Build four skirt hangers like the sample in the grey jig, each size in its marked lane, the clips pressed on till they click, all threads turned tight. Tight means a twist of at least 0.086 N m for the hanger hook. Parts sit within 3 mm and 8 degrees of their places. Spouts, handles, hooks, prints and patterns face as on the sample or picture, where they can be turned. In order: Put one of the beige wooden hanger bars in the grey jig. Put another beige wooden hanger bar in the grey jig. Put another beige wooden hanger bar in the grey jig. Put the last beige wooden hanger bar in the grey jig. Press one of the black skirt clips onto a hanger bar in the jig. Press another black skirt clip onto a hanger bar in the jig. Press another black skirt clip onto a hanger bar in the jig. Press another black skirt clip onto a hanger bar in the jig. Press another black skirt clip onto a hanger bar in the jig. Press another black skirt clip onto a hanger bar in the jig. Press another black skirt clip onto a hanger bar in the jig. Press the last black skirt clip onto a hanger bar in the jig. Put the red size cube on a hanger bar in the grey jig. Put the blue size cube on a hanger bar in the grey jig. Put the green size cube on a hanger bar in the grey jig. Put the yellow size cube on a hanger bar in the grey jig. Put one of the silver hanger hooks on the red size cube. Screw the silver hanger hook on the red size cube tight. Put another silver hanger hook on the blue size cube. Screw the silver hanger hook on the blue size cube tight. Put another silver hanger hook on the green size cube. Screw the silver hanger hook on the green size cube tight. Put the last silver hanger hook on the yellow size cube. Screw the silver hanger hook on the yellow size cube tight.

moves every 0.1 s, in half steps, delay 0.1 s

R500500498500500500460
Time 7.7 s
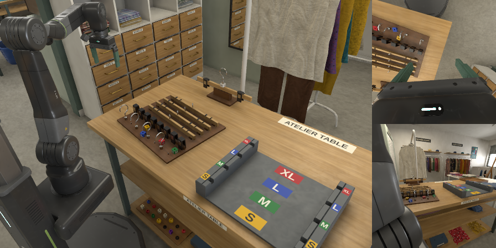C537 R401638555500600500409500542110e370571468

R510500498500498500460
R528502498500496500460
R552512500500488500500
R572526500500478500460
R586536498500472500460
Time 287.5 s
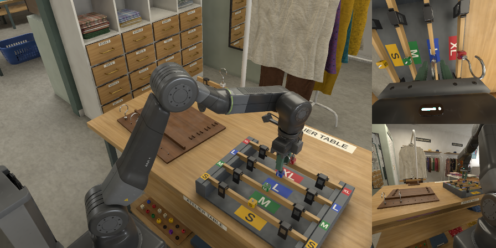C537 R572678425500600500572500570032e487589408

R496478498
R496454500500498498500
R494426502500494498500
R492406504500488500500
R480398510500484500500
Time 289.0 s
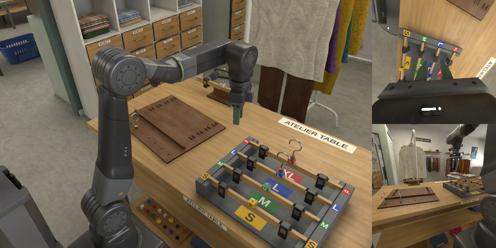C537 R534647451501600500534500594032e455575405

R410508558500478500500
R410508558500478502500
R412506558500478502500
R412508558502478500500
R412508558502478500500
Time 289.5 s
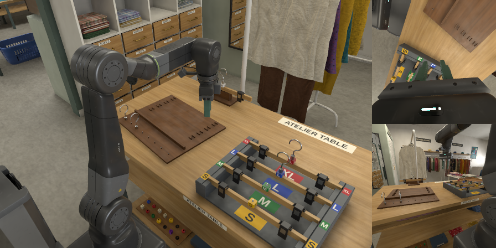C537 R509649468501600500512500599032e445573404

R410508558500478502500
R412508560500478502500
R412508558500476500500
R412510558502476500500
R412510558502478502500
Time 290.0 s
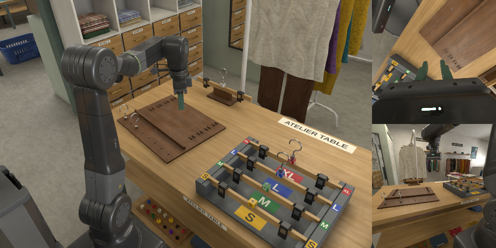C537 R484652485501600500490500599032e439572406

R412508558500478502500
R412508558500478500500
R412508558500478500500
R412508558502478502500
R414508558502478502500
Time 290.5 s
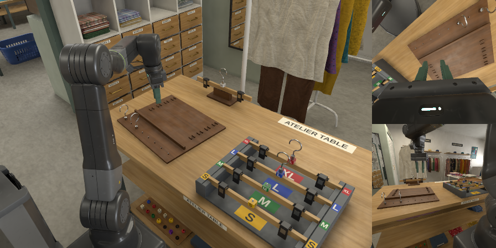C537 R459655501501600500469501595032e434574414

R414510558500476502500
R414518556500476500500
R420534552500478500500
R430550544502478502500
R450564534502480502500
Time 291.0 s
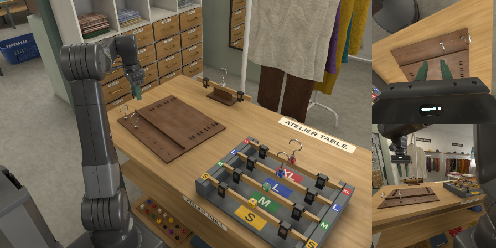C537 R436661517501600500448501586032e427578427

R468570520500482500500
R482564510500486500500
R490552504502488502500
R498536500502492502500
R500524498500494500500
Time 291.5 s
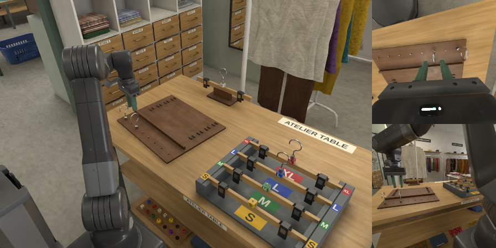C537 R429678522500600500436500577032e424583436

R500512498
hold
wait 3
R502498496
R504498496
hold
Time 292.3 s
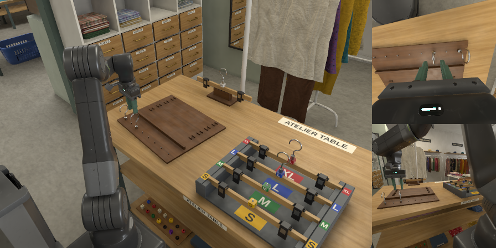C537 R429681522500600500435500576032e424584438

hold
hold
R500516496
R500534496
R500548498
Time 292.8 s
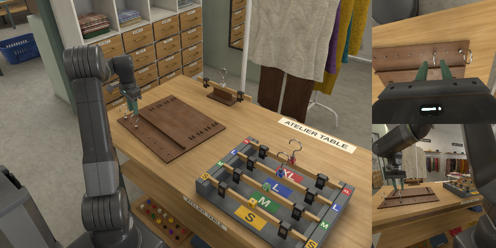C537 R429684522500600500435500576032e424584438

R500556498
R500552498
R500542498
R500532498
R502524498
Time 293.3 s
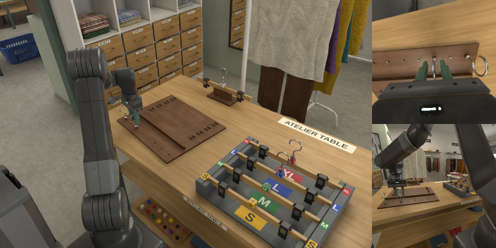C537 R429698522500600500435500576032e423588445

R502512496
R500502498
hold
R500498498500500500468
hold
hold
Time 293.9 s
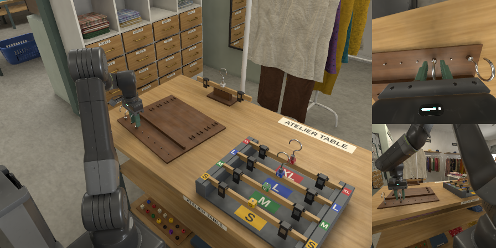C537 R429700522500600500435500576032e423589446

hold
hold
hold
hold
hold
R500484498
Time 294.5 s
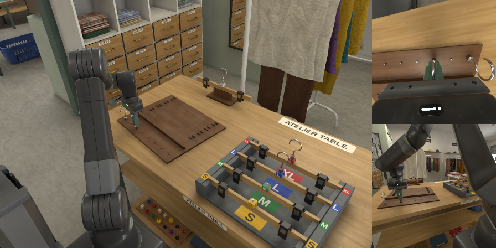C537 R429700522500600500435500576004e423589446

R504468494
R524466476502504500500
R546472458502508500500
R564474442500512500500
R576476432498514500500
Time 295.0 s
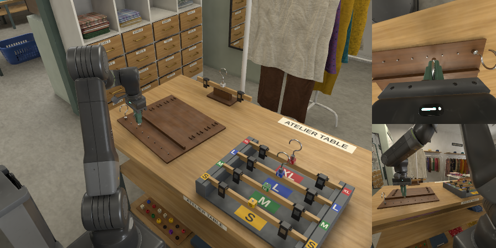C537 R436693516500600501438500579004e425585439

R582480428500516500500
R582482428500516500500
R580482428500516500500
R580482426500516500500
R582482426498516498500
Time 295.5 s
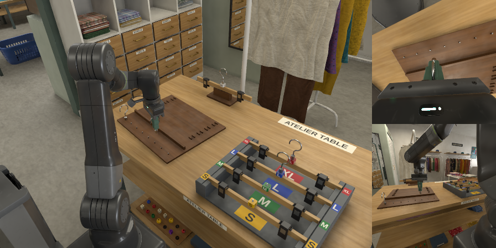C537 R459688496500600501451499587004e434577425

R582482428498516498500
R582484428500516500500
R582484428500516500500
R582482428498516498500
R582482428498516498500
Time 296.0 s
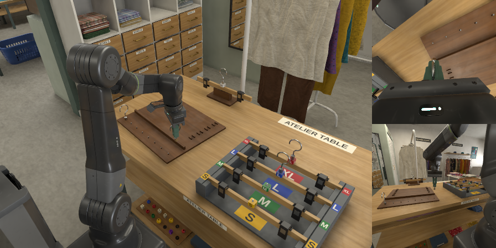C537 R482683476499600501465499594004e440574412

R582482428500516498500
R580484428500516500500
R580482428498516500500
R582482430498516498500
R584482430500516498500
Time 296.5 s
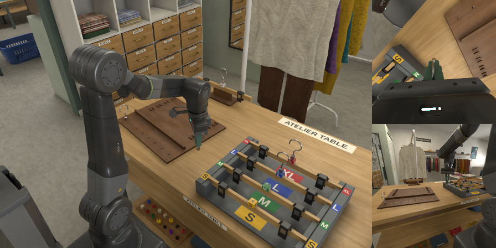C537 R504679456500600501480499598004e444572404

R582484428500516498500
R582484428498516500500
R582482430498516500500
R584482430498516498500
R582484430498516498500
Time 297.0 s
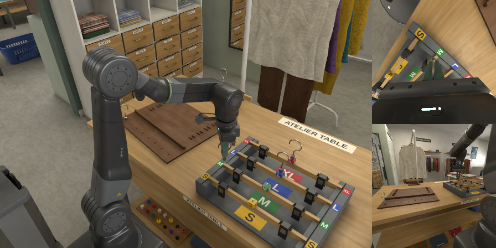C537 R527674436500600501496499600004e451573401

R582484430500516498500
R580484430500516500500
R574488436500514500500
R564494442498512498500
R552500452498510498500
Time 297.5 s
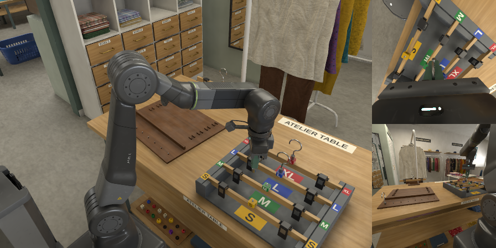C537 R549671417500600501510499599004e464576400

R540504462500508500500
R526510476500506500500
R514514488500504498500
hold
R498502500500502500500
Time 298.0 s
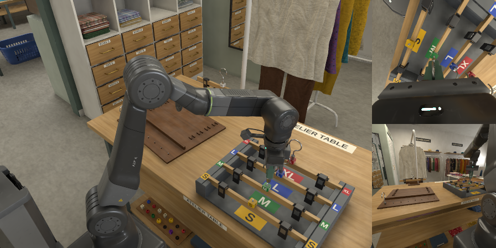C537 R558673410500600501516499599004e472579399

R496498500
hold
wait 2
R496498502
R494498504
hold
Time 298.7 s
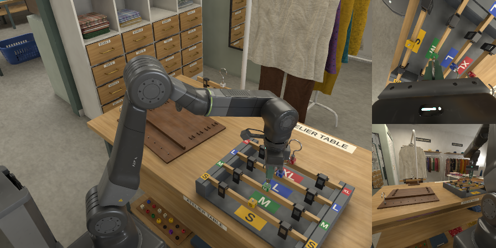C537 R557673410500600501517499599004e472579399

hold
hold
R500506498
R500512498
R498514500
R498514500
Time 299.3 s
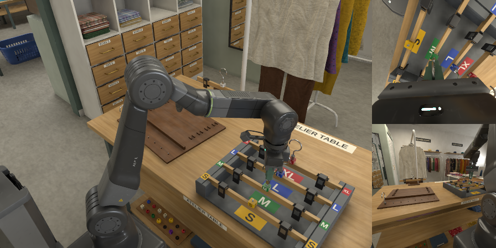C537 R557675410500600501517499599004e473580399

R498514500
R498512500
hold
hold
R496504500500544500500
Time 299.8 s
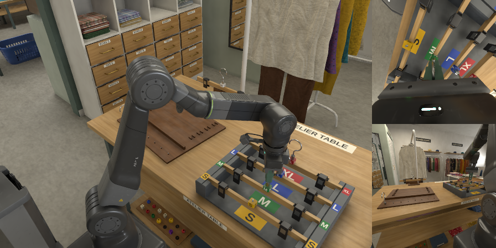C537 R557678410501600500517500599004e474580399

R496504500500588500500
R496504500500602502500
R496504500500604502500
R496504500500606500500
R496504500500606500500
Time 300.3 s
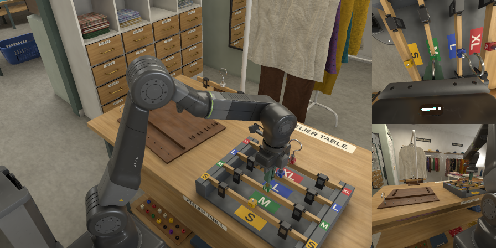C537 R557678410501600500584500555004e474580399

R496504500500606500500
R496504500500606500500
R496504500500606500500
R498504500500606500540
R498504500500604500540
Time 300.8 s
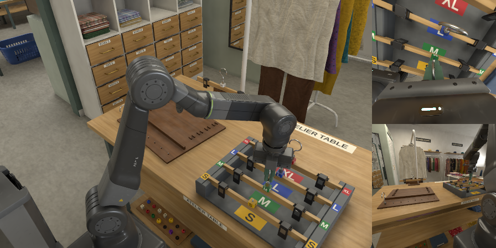C537 R557678410501600500591500458004e474580399

R496504500500598500540
R496504500500562500540
R498502500500522500540
R498498500500502500529
hold
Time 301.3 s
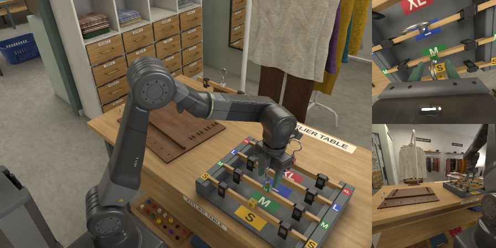C537 R557679410500600500554500416063e474580399

hold
hold
R498498500500454500500
R498498500500408500500
R498498500500394500500
R498498500500392498500
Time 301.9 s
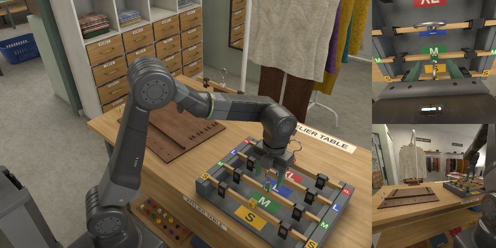C537 R557678410500600500580500440065e474580399

R498500500500392498500
R496500500500392500500
R498498500500392500500
R498498500500392500500
R498498500500392500500
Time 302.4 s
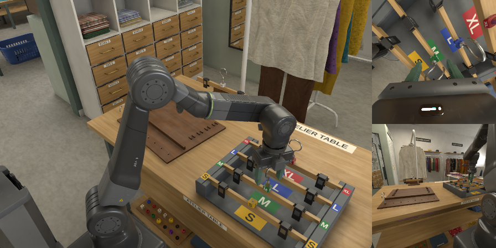C537 R557679410501600500593499538065e474580399

R498498500500392500500
R498498500500392500500
R496498500500392500500
R496498500500392500500
R498498500500392498500
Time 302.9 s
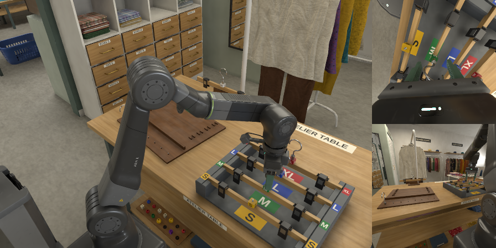C537 R557678410500600500514500599065e474580399

R498500500500392498500
R498500500500392500500
R498498500498392500500
R498498500498392500500
R496498500500392500500
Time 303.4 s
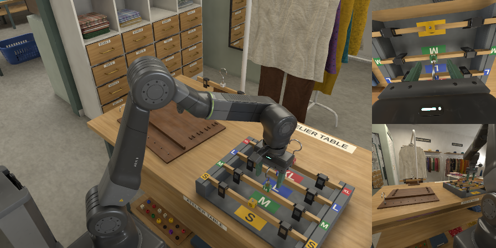C537 R557679410500600500422500562065e474580399

R498498500502392500500
R498498500500392498500
R498498500500392498500
R496498500500392500500
R498500498500392500500
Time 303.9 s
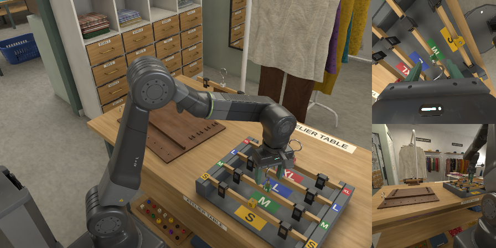C537 R557678410500600500407500464065e474580399

R498500500500392500500
R498498500500392498460
R498498500500392498460
R496498500500400500460
R498498500500438500500
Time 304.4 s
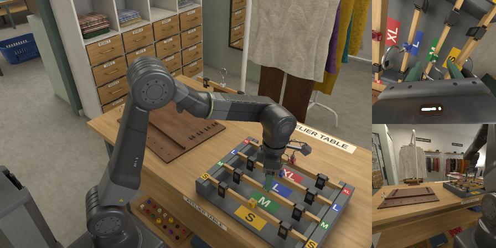C537 R557679410501600500484500401065e474580399

R498498500500486500460
R498498500500544500463
R498498500500588500500
R498498500500604500500
R498498500500608500500
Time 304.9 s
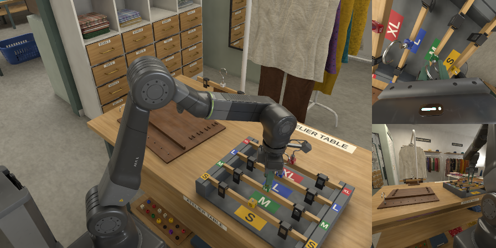C537 R557678410500600500477500403010e474580399

R498498500500608500500
R496498500500608500500
R496498500500608500500
R498498500500608500500
R498498500500608500500
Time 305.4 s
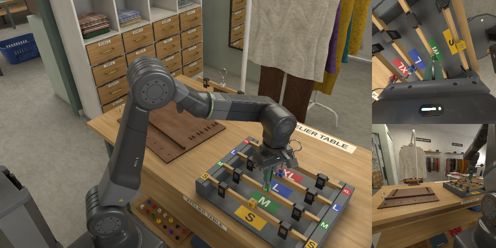C537 R557679410500600500405500470004e474580399

R498498500500610500500
R498498500500610500500
R498498500500608500500
R498498500500608500500
R498498500500608500500
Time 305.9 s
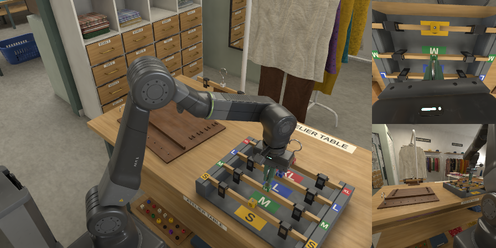C537 R557679410500600500426500568004e474580399

R498498500500608500500
R498498500502608500500
R498498500502608500500
R498498500500608500500
R498498500500608500500
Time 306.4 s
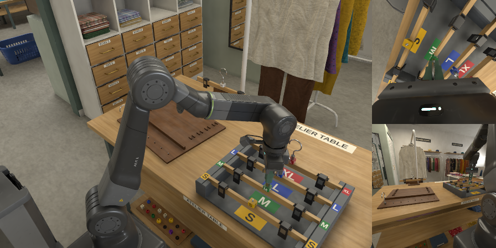C537 R557678410500600500521500598004e474580399

R498498500500608500500
R496498500500608500500
R496498500500608500500
R498498500502608500500
R498498500502608500500
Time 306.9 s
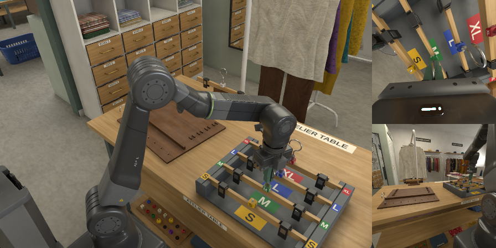C537 R557679410500600500595500532004e474580400

R496498500500608500500
R496498500500608500540
R498498500500608500540
R498498500500602500540
R498498500500562500540
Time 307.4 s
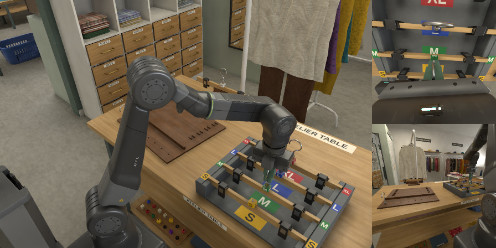C537 R557679410500600500575500434004e474580399

R498498500500520500540
R498498500500504500540
R498498500500500500522
hold
hold
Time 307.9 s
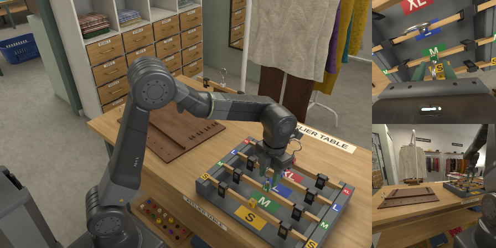C537 R557678410500600500554500416044e474580399

hold
hold
hold
R496498500500454498500
R496498500500408498500
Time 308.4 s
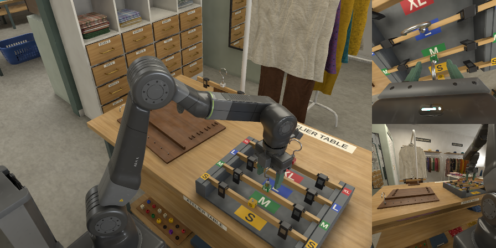C537 R557679410500600500566500425064e474580399

R498498500500394500500
R498500500500392500500
R498500498500392500500
R498498498500392500500
R498498500500392500500
